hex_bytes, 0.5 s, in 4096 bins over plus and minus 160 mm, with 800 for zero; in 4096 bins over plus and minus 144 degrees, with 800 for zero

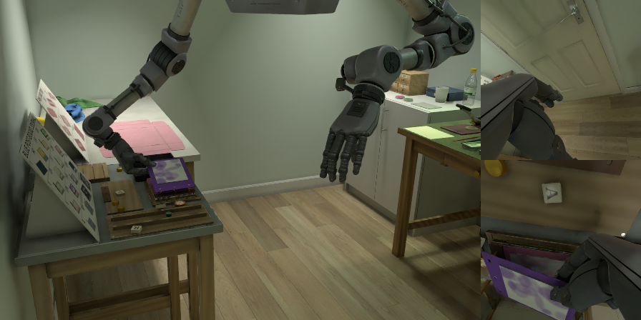R -287 523 1410, 98 12 -13, -10 98 18, 0, tips 15 40 125, 21 54 126, 5 53 126, -12 43 56, -28 40 51. L 210 329 893, 0 100 0, 63 0 78, 96, tips 15 12 123, 26 -105 124, 5 -106 125, -16 -106 122, -40 -102 103. Base. Camera 595, 0 33 94, 100 0 0

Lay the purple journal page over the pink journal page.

8108428147FA8017FBFFF800800800800800800800800800800800800800800800800800800800800800000800800800800800800800800800800800800800800800800800800
